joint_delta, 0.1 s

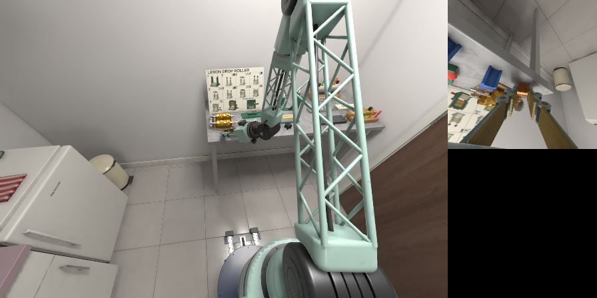R joints 8 51 132 134 55 -3, 786 100 39, 61 51 -60, -64 77 0, 30. Torso joints 166. Base. Camera 58 201 741, 64 -8 -76, -12 -99 0

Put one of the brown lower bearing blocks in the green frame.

R511471501490481524490 B500500500
